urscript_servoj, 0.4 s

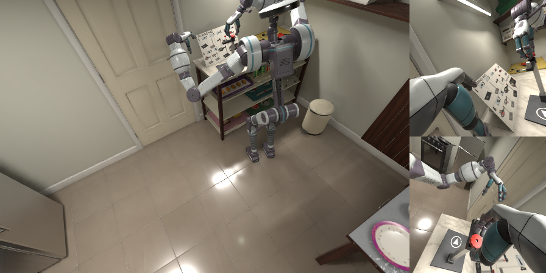R joints 130 24 -77 116 103 -65 7, 500 171 1186, 1 -1 -100, 3 100 -1, 41, tips 22 27 153, 34 88 155, 9 89 154. L joints 30 54 47 113 102 -87 -17, 528 528 1160, 30 -39 -87, -76 45 -46, 119, tips 21 14 152, 30 -130 154, 6 -130 154. Torso joints 418. Base. Camera -1176 701 1976, 63 -5 -77, -22 -97 -11
servoj([2.2714, 0.4215, -1.3449, 2.0245, 1.7908, -1.1287, 0.1137]) # right
rq_move(168) # right
set_thumb([0.022, 0.027, 0.153]) # right
set_index([0.034, 0.088, 0.155]) # right
set_middle([0.009, 0.089, 0.154]) # right
servoj([0.5272, 0.9454, 0.8183, 1.9663, 1.7873, -1.5237, -0.2949]) # left
rq_move(0) # left
set_thumb([0.021, 0.014, 0.152]) # left
set_index([0.030, -0.130, 0.154]) # left
set_middle([0.006, -0.130, 0.154]) # left
set_torso([0.418])
set_base([0.000, 0.000, 0.0000])

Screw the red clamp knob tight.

servoj([2.1252, 0.2754, -1.2243, 1.7766, 2.1453, -1.4387, -0.7321]) # right
servoj([0.5270, 0.9448, 0.8188, 1.9647, 1.7880, -1.5246, -0.2964]) # left
